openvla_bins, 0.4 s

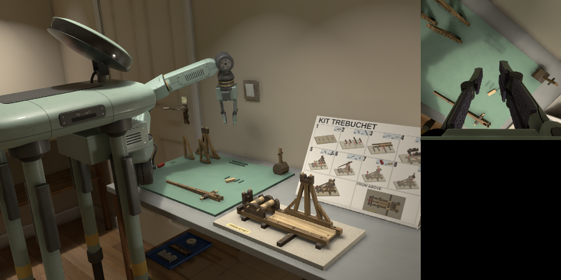R 81 -88 1732, 11 90 43, 98 -3 -18, 28. Base. Camera 1454, -8 -96 -28

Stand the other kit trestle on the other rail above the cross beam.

90 114 198 122 48 104 60 128 128 128
